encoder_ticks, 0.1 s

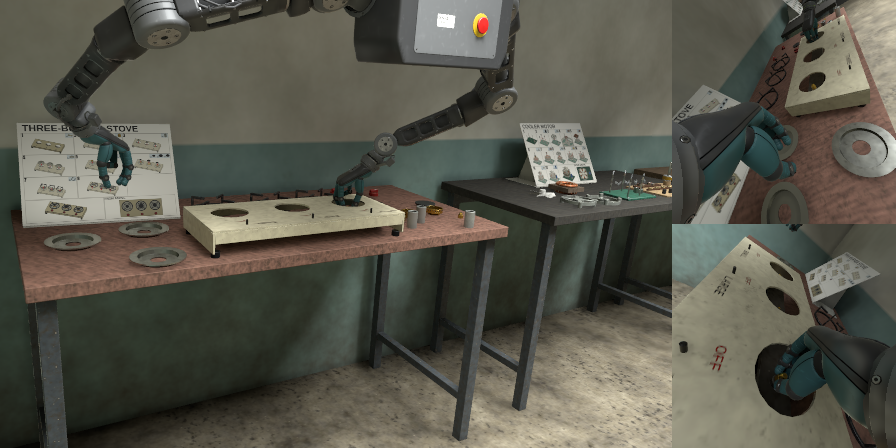R joints 27 47 -74 94 56 -28 -19, 400 -136 58, 1 0 -100, 46 89 0, 6, tips 15 35 124, 24 57 125, 6 57 125, -11 43 56. L joints 46 70 -75 60 135 -59 -100, 464 537 178, -1 0 -100, -42 91 0, 27, tips 15 -26 125, 24 -68 125, 6 -68 125, -10 -40 66. Torso joints 588. Base. Camera -932 943 490, 76 -59 -27, -60 -80 6
2361,2578,1209,3121,2686,1735,1833,6,15,35,124,24,57,125,6,57,125,-11,43,56,2569,2845,1195,2730,3578,1375,908,27,15,-26,125,24,-68,125,6,-68,125,-10,-40,66,588,0,0,2048

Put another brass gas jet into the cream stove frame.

2198,2539,1378,3168,2371,1671,2158,0,15,47,120,23,52,123,6,52,123,-11,43,56,2569,2844,1195,2728,3578,1374,907,27,15,-26,125,24,-68,125,6,-68,125,-10,-40,66,588,0,0,2048
